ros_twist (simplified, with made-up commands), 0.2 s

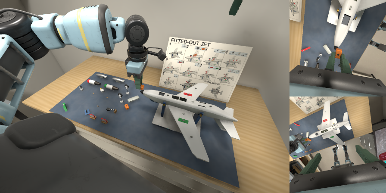R 475 -42 464, 0 0 -100, 0 -100 0, 110. L 502 237 183, 0 0 -100, -97 -24 0, 17. Base. Head 29 46. Camera 191 39 492, 61 33 -72, 48 -88 0

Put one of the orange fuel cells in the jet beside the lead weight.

right_twist: {linear: {x: 0.000, y: 0.000, z: 0.000}, angular: {x: 0.00, y: 0.00, z: 0.00}}
right_gripper: {position: 0.110}
left_twist: {linear: {x: 0.056, y: -0.266, z: 0.037}, angular: {x: 0.00, y: 0.00, z: -0.35}}
left_gripper: {position: 0.000}
cmd_vel: {linear: {x: 0.000, y: 0.000}, angular: {z: 0.00}}
head: {pan: 0.00, tilt: 0.00}
